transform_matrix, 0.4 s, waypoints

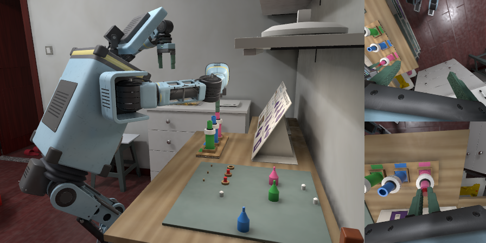R 635 -124 176, 0 0 -100, 69 72 0, 12. L 484 120 403, 0 0 -100, 0 100 0, 110. Base. Camera -384 -1179 476, 58 78 -24, 80 -60 -3
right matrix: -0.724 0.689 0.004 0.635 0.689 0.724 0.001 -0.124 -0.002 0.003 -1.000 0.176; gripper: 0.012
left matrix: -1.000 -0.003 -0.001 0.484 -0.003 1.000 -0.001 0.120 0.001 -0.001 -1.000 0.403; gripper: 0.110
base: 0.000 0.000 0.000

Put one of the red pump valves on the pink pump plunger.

right matrix: -0.723 0.691 0.003 0.635 0.691 0.723 0.002 -0.124 -0.001 0.003 -1.000 0.174; gripper: 0.000
left matrix: -1.000 -0.002 0.000 0.485 -0.002 1.000 0.000 0.120 0.000 0.000 -1.000 0.403
